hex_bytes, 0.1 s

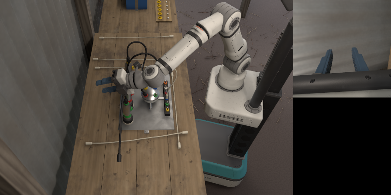R -179 806 715, -92 37 10, 38 93 2, 40. Base. Camera 2057, 0 77 63, 100 0 0

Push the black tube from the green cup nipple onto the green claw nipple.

7C582C7D07E57E67F2A35800800800
